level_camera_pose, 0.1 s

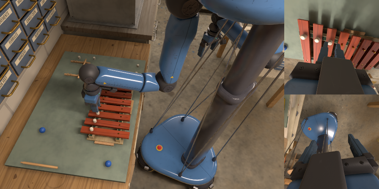R 413 803 962, 0 100 0, 83 0 56, 94. L -177 810 551, -1 100 0, 13 0 99, 23. Base. Camera 930, 3 79 61, 100 -4 0
R603701490500600500583500556094 L456703388499600500513500599023 B500500500

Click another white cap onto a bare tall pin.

L452701394500600500513500599026
